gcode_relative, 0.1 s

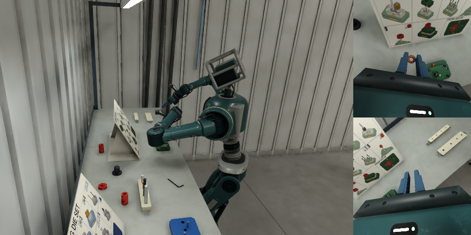R 497 -225 223, 73 1 -69, 1 -100 -1, 13. L 437 104 141, 63 7 -77, 10 -100 -1, 21. Base. Camera -120 1496 817, 27 -90 -35, -95 -31 6

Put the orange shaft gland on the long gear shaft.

T2 G91 G1 X-6.9 Y-23.5 Z0.7 A0.0 B-0.1 C-1.6 S1.4
